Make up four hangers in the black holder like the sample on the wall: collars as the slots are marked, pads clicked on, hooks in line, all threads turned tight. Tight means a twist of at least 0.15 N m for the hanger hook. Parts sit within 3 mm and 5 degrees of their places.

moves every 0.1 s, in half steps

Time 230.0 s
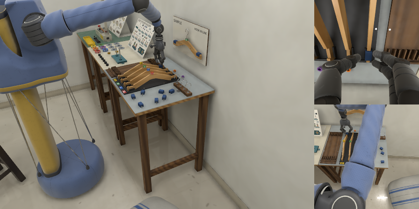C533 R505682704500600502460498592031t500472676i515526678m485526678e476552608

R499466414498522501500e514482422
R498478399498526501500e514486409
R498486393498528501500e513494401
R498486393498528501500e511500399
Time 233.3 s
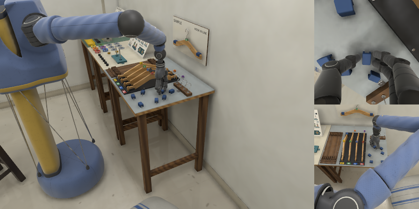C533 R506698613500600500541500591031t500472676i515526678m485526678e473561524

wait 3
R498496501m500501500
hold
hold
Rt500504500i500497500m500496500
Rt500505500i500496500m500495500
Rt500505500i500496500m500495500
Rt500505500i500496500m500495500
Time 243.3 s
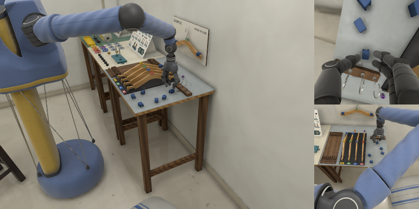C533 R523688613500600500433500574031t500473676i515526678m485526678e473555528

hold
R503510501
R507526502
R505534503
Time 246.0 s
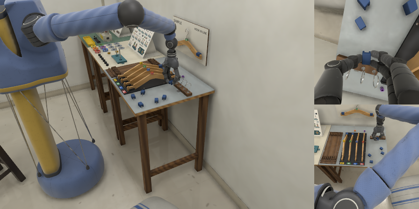C533 R525679616501600501434500575018t500479676i515519678m485519678e473550529

R502442575501514497500
R505462589503516495500
R505484597503516495500
R506492601504518494500e520506578
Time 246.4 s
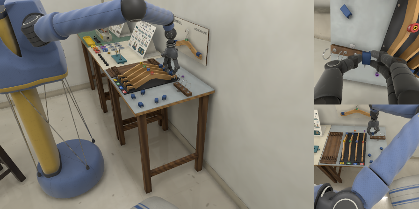C533 R526671634504600502443500582018t500479676i515519678m485519678e476548541

R506498601504518494500e517508577
R505506597504516492500e517516581
R502522588503514495500e516530573
R502540569503512495500e514536561
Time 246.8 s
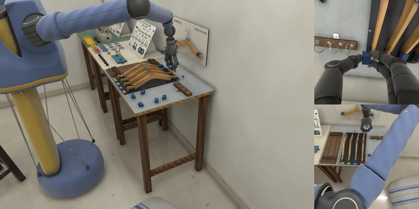C533 R528673654507600504454500589018t500479676i515519678m485519678e479550558

R502552544503508495500e511540540
R499546522e508536525
R498530507e505526509
hold
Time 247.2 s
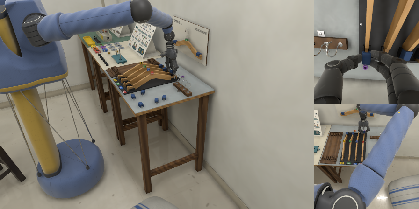C533 R529683661509599504457500590018t500479676i515519678m485519678e481556565

R496500501
hold
hold
R498502501502500499500
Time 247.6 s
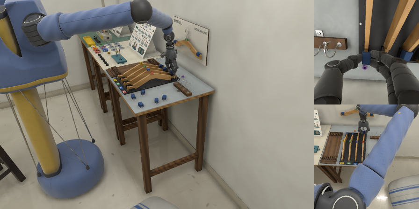C533 R529684661510599504457500590018t500479676i515519678m485519678e481557565

R497506499504500501500
R497508499
R497510499
R498512501
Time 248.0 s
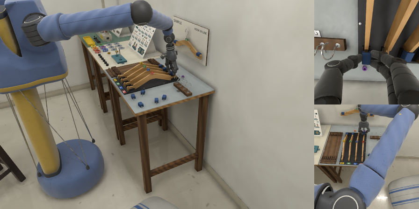C533 R529686661509599506457498590018t500479676i515519678m485519678e481559563

R498514501
R497512503
R496512501
R494508500
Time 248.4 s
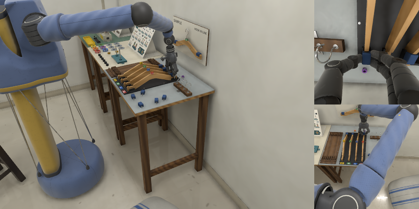C533 R529689661509599506457498590018t500479676i515519678m485519678e481561564

R493504498
R496502499496500506500
R498504501494500513500
R499508504494500513500
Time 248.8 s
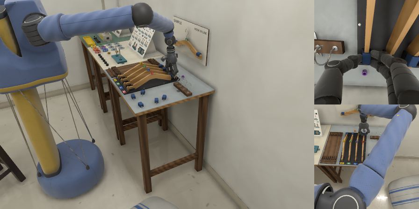C533 R528691660505600504457498590018t500478676i515519678m485519678e482562567

R501512502495500510500
R499514503
R499518503
R498518501
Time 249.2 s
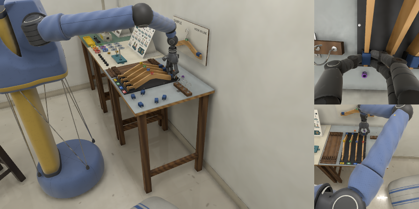C533 R529692660500600502457498590018t500478676i515519677m485519677e482563570

hold
R498510501
R498504501e500500506
R498500501
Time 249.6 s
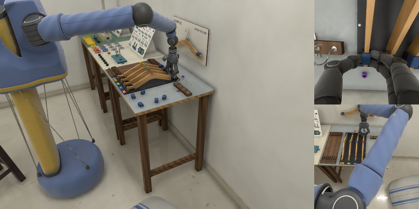C533 R529692661500600502457498590018t500478675i515519677m485519677e482563571

R498494501
hold
hold
hold
Rt500510497i500493498m500493498
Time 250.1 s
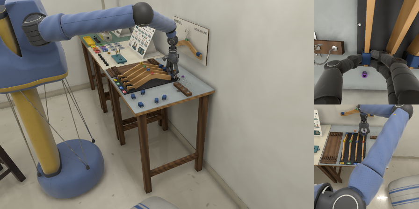C533 R529692661500600502457498590018t500478676i515519677m485519678e482562570

Rt500500499i500499500m500499500
Rt500499500i500501500m500501500
Rt500498500i500503500m500503500
Rt500497500i500504500m500504500
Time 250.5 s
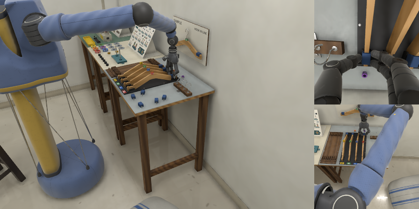C533 R529692660500600502457498590024t500475676i515521678m485521678e482562570

hold
Ri500503500m500503500
Rm500503500
R496482501i500502500
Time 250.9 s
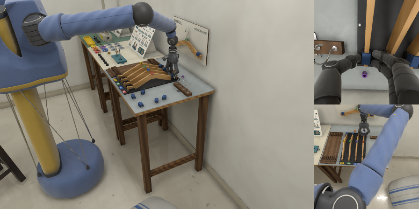C533 R529692660500600502457498590029t500473676i515525678m485525678e482562570

R496456501t500499501i500502500
R496432499498498501500
R490422495498496501500
R478420484500490500500e490452478
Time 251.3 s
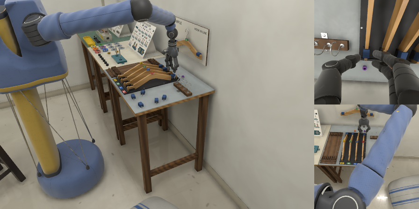C533 R527678660500600502455498589032t500472677i515526678m485526678e481555568

R459426465498482501500
R441438450498474501500
R428462442498468501500
R423482435499464503500
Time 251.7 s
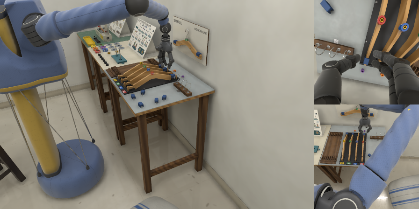C533 R515667649501600501438499578032t500472677i515526678m485526678e477545554

R420492432499464503500e483486425
R421494434499464503500e482488428
R419492434499462503500e480490429
R418494432498462501500e478494429
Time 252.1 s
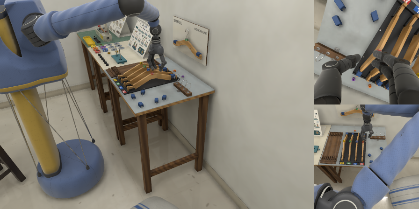C533 R498666634500600501419500558032t500472677i515526678m485526678e473542538

R418494432498464501500e477496430
R419496434499464503500e477500432
R421502434499464503500e476502434
R425520439499466503500
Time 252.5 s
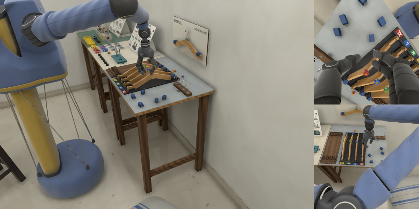C533 R481667620501600501406500535032t500472677i515526678m485526678e467540522

R434546446498470501500
R451566461498478501500
R472578480499488503500
R487572494499494503500
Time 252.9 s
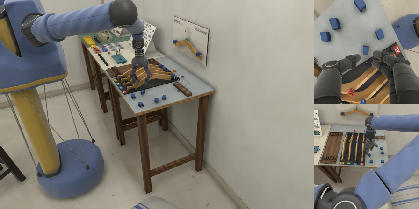C533 R473682613500600500402500521032t500472677i515526678m485526678e467548516

R493556498e511556496
R496532501e506550485
R496512499
hold
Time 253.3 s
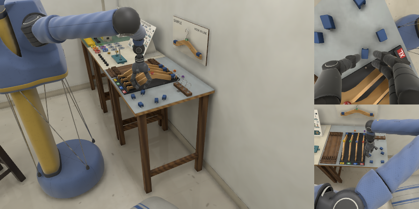C533 R473688613499600500402499521032t500472677i515526678m485526678e469557516

hold
hold
hold
R504512501
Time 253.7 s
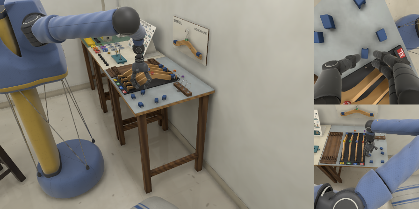C533 R473688613500600500402500521032t500472677i515526678m485526678e469557516

R507526502
R504532501
R498532501
R498526501
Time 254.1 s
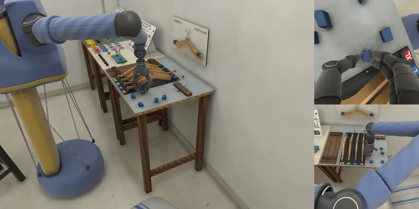C533 R474696613499600500402499521032t500472677i515526678m485526678e470561517

R496522501
R496510501
hold
hold
Rt500505500i500497500m500496500
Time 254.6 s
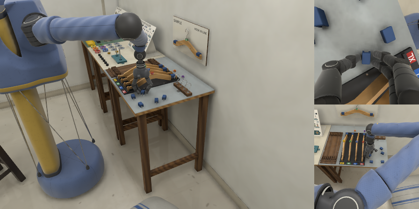C533 R474698613500600500402500521031t500472677i515526678m485526678e471563518

R498498501i500496500m500495500
Rt500505500i500496500m500495500
Rt500505500i500496500m500495500
Rt500505500i500496500m500495500
Rt500501499i500501500m500499499
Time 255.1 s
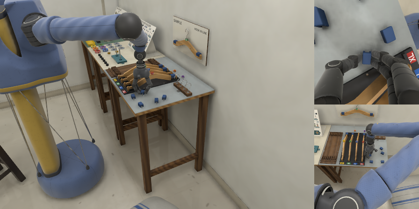C533 R474698613500600500402500521021t500478677i515522678m485521679e471563518

Rt500508497i500495499m500494498
Rt500515494i500490497m500489496
R498494501t500520491i500485494m500484494
R498482501t500519492
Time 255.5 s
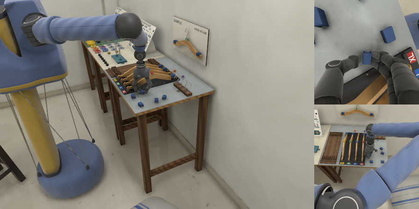C533 R474698613500600500402500521019t500480676i515521678m485521678e471563518

R499468503m500484494e495482491
R495456504i500485495e493474492
R491446509500504500500e493472498
R479434524497514499500
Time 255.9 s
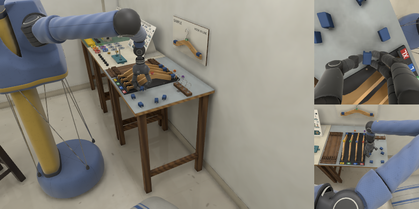C533 R473690614500600500402500522018t500480676i515521678m485521678e469557517

R463430542496526501500
R447448562494536502500
R435472577494546502500e529482592
R429490585494550502500e532492601
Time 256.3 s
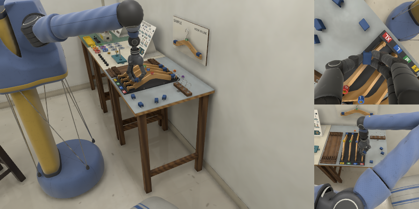C533 R463679626499600497411500546018t500480676i515521678m485521678e473551530

R427498584495550504500e528504602
R424502582496552506500e524510597
R429502583497552505500e520514590
R431506578497548505500e517522583
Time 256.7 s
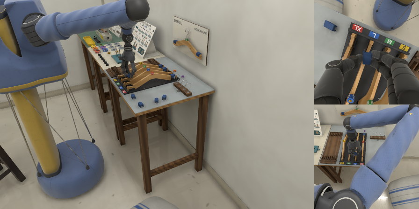C533 R448680644495600495435500576018t500480676i515521678m485521678e479552553

R437510572497544505500e514526573
R453516554499534504500e509528552
R468518536501522502500
R482512516501510502500
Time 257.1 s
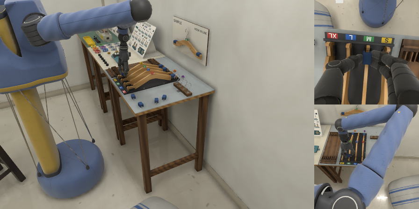C533 R438683656491599495456500590018t500480676i515521678m485521678e481556568

hold
R498498501
hold
hold
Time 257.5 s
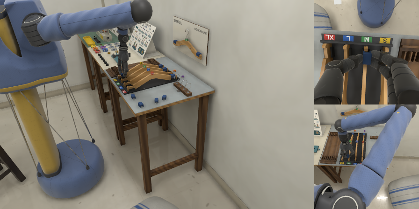C533 R437684656490599496457500590018t500480676i515521678m485521678e481557568

R499502498
R502506493501498497500
R502508493
R499510498
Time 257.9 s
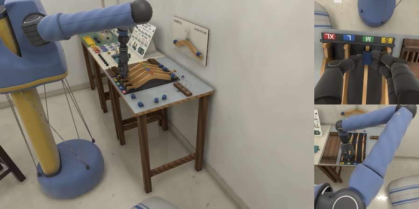C533 R438686655491600496456500590018t500480676i515521678m485521678e481558567

R496514501
R496516501
R498514501
R498512501
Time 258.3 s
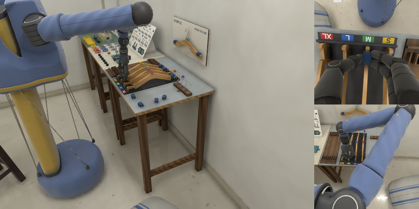C533 R438689655491600496456500590018t500480676i515521678m485521678e482561567

R499506503
R501504504
R501502502504500492500
R496504499506500487500
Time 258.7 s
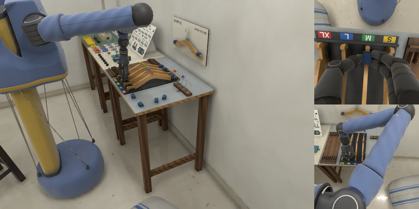C533 R439691655494600498456500590018t500480676i515521678m485521678e482562568

R493508498506500487500
R494512500505500490500
R496514499e499508504
R496518499
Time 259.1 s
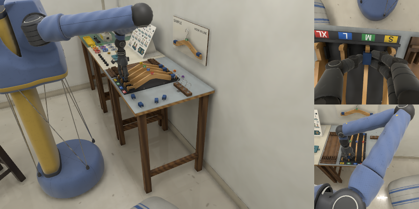C533 R438692655500600501456499590018t500480676i515521677m485520677e482562568

R496518499
R496514499
R496510499
R496504499
R496498499
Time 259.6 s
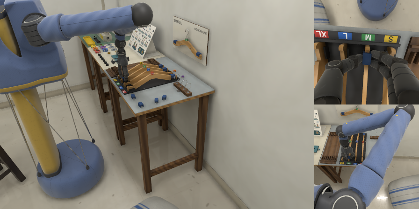C533 R438692655500600501456499590018t500480676i515521677m485520677e482562568

R496496499
R496496499
hold
hold
R497496499
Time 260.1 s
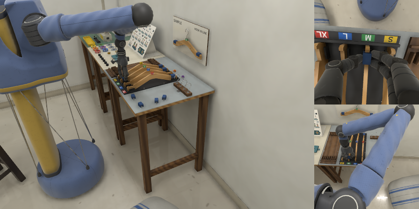C533 R438692655500600501456499590018t500480676i515521677m485520678e482562568

Rt500514494i500489496m500488496
Rt500505498i500496499m500496499
Rt500499500i500501500m500501500
Rt500498500i500502500m500502500
Rt500497500i500503500m500503500
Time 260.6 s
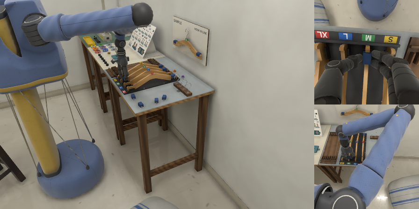C533 R438692655500600501456499590022t500478676i515523678m485522678e482562568

Rt500496500i500503500m500503500
Rt500497500
Rt500498500
R497494503t500498500m500501500
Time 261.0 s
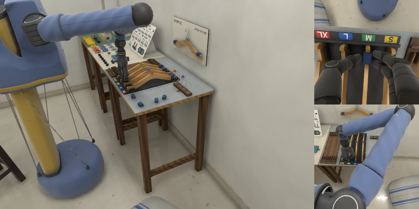C533 R438692655500600501456499590029t500474676i515526678m485525678e482562568

R497470503m500501500
R499446496499496498500
R509446470499478498500t500499500e492460450
R518460441500456500500e487468418
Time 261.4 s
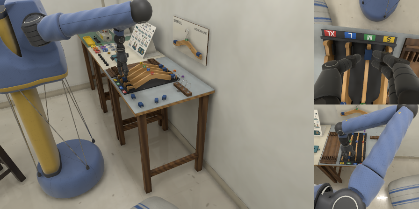C533 R439683653501600501450500587031t500473676i515526678m485526678e481556564

R526478415499438503500e484484389
R531494405498430501500i500501500e482496377
R531502403498428501500e477506381
R531502405498426501500e471504381
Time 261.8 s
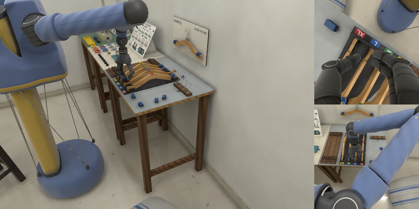C533 R446681633500600501415499553032t500472676i515526678m485526678e476553539

R530504406498428501500e466508385
R530502406499428498500e459510385
R530504408499430498500e456514388
R530512408497430499500e454520389
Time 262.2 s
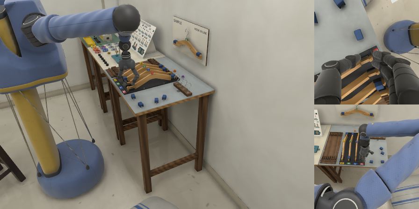C533 R452682612500600501400500502032t500472676i515527678m485526678e468555515

R525520422498440501500e460524412
R516526448498460501500e474522448
R508522474499478498500
hold
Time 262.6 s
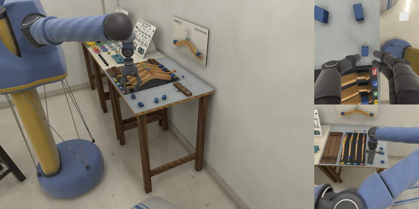C533 R457688600499600501405500470032t500472676i515527678m485526678e462559502

R497498499499498498500
hold
hold
R503512501
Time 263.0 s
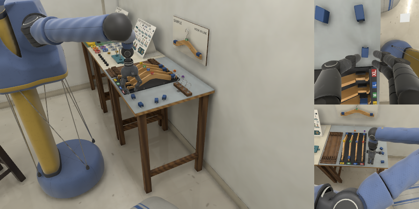C533 R457688599500600500405500469032t500472676i515527678m485526678e462559501

R506526500
R506532500
R503532501500500500500
R496528501
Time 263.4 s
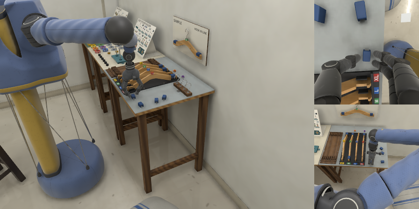C533 R458695599500600500405500469032t500472676i515527678m485526678e463563503

R496522501
R498510501
hold
hold
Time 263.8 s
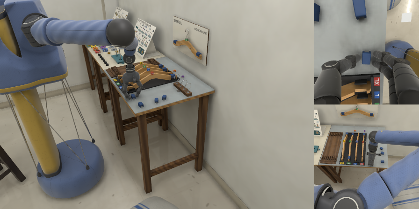C533 R458698599500600500405500469032t500472676i515527678m485526678e464565503

Rt500504500i500496500m500495500
hold
Rt500504500i500496500m500495500
Rt500504500i500496500m500495500
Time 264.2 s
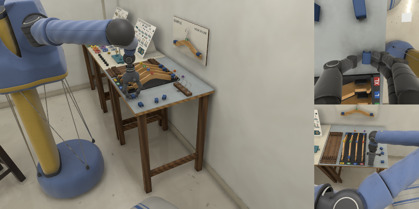C533 R458698599500600500405500469023t500476676i515523678m485521678e464565503

Rt500504500i500496500m500495500
Rt500499500i500496500m500499499
Rt500504498i500498499m500496498
Rt500511496i500493498m500491497
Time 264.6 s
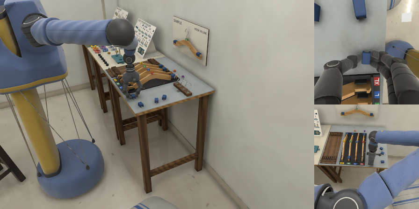C533 R458698599500600500405500469021t500477676i515521678m485520678e464565503

Rt500519493i500489495m500486495
Rt500519493i500487495m500485495
R496494501i500486495
R496484501m500484494
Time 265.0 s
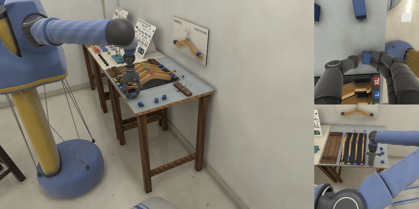C533 R458697599500600500405500469018t500479676i515520677m485519678e464565503

R497470503e494482496
R497460509499508498500
R492456520497520499500
R484458539496538499500
